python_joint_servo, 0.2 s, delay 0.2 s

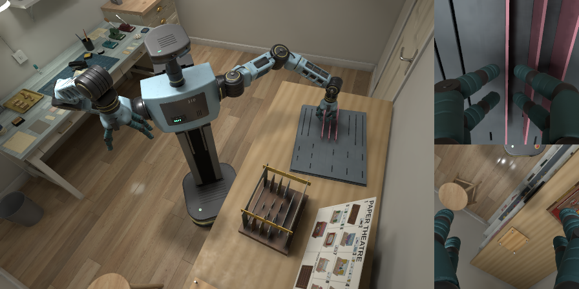R joints -21 147 64 80 -37 115 136, 367 -184 570, 0 0 -100, 0 100 0, 112, tips 19 -66 131, 19 66 131, -19 66 131, -19 -66 131. L joints 87 119 -112 74 -81 67 10, 132 714 73, 0 0 -100, 54 84 0, 14, tips 19 15 131, 19 -15 131, -19 -16 131, -19 16 131. Torso joints 769. Base. Camera 949 36 1162, -61 5 -79, 25 96 -13
right.servo_j([-0.366, 2.564, 1.112, 1.399, -0.647, 2.012, 2.369])
right.gripper.move(0.112)
right.move_thumb(0.019, -0.066, 0.131)
right.move_index(0.019, 0.066, 0.131)
right.move_middle(-0.019, 0.066, 0.131)
right.move_ring(-0.019, -0.066, 0.131)
left.servo_j([1.522, 2.076, -1.961, 1.293, -1.420, 1.162, 0.178])
left.gripper.move(0.014)
left.move_thumb(0.019, 0.015, 0.131)
left.move_index(0.019, -0.015, 0.131)
left.move_middle(-0.019, -0.016, 0.131)
left.move_ring(-0.019, 0.016, 0.131)
torso.move(0.769)
base.move(0.000, 0.000, 0.000)

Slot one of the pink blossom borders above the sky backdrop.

left.servo_j([1.540, 2.047, -2.036, 1.262, -1.396, 1.107, 0.167])
left.gripper.move(0.015)
left.move_thumb(0.019, 0.016, 0.131)
